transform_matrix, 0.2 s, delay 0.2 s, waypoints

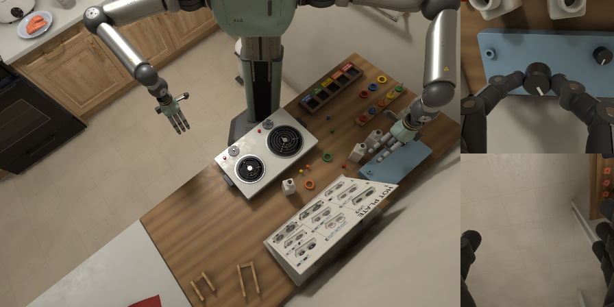R 387 -341 184, 0 0 -100, 78 62 0, 115, tips 0 -67 145, 23 66 147, 0 66 147, -23 66 147. L 445 566 178, 2 -2 -100, -67 74 -3, 23, tips 0 21 145, 23 -103 129, 0 -19 148, -23 -103 129. Base. Camera 964 122 1204, -38 -17 -91, -13 98 -13
right matrix: -0.624 0.782 0.002 0.387 0.782 0.624 0.000 -0.341 -0.001 0.001 -1.000 0.184; gripper: 0.115; thumb: 0.000 -0.067 0.145; index: 0.023 0.066 0.147; middle: 0.000 0.066 0.147; ring: -0.023 0.066 0.147
left matrix: -0.743 -0.669 0.022 0.445 -0.669 0.743 -0.017 0.566 -0.005 -0.028 -1.000 0.178; gripper: 0.023; thumb: 0.000 0.021 0.145; index: 0.023 -0.103 0.129; middle: 0.000 -0.019 0.148; ring: -0.023 -0.103 0.129
base: 0.000 0.000 0.000

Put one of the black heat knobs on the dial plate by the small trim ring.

right matrix: -0.634 0.773 0.004 0.388 0.773 0.634 0.002 -0.342 -0.001 0.004 -1.000 0.183; index: 0.023 0.065 0.147; ring: -0.023 0.065 0.147
left matrix: -0.773 -0.634 0.019 0.452 -0.635 0.773 -0.019 0.454 -0.003 -0.027 -1.000 0.178; gripper: 0.009; thumb: 0.000 0.011 0.141; middle: 0.000 -0.005 0.144; ring: -0.023 -0.102 0.129
